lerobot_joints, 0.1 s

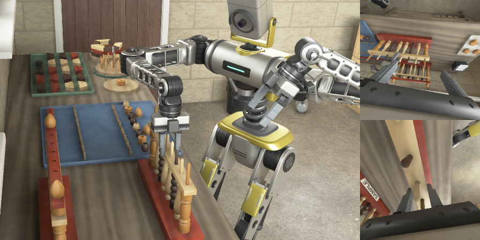R joints 89 14 -86 90 86 -86 16, 448 25 195, 7 12 -99, -87 50 0, 35. L joints -17 100 52 122 116 -81 4, 367 274 395, 41 -34 -85, 64 77 0, 110. Torso joints 395. Base. Camera 1392 913 918, -67 -61 -43, -69 72 6
{"right_j1.pos": 88.8, "right_j2.pos": 13.6, "right_j3.pos": -86.1, "right_j4.pos": 89.6, "right_j5.pos": 86.4, "right_j6.pos": -86.2, "right_j7.pos": 15.8, "right_grip.pos": 32, "left_j1.pos": -16.5, "left_j2.pos": 100.1, "left_j3.pos": 51.7, "left_j4.pos": 121.8, "left_j5.pos": 116.4, "left_j6.pos": -81.1, "left_j7.pos": 3.5, "left_grip.pos": 100, "t1.pos": 395.3, "forward.pos": 0.0, "left.pos": 0.0, "turn_left.pos": 0.0}

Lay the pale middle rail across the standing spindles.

{"right_j1.pos": 88.7, "right_j2.pos": 13.7, "right_j3.pos": -86.1, "right_j4.pos": 89.6, "right_j5.pos": 86.3, "right_j6.pos": -86.1, "right_j7.pos": 15.8, "right_grip.pos": 43, "left_j1.pos": -16.5, "left_j2.pos": 100.1, "left_j3.pos": 51.7, "left_j4.pos": 121.7, "left_j5.pos": 116.4, "left_j6.pos": -81.1, "left_j7.pos": 3.5, "left_grip.pos": 100, "t1.pos": 395.2, "forward.pos": -0.2, "left.pos": 0.0, "turn_left.pos": 0.0}
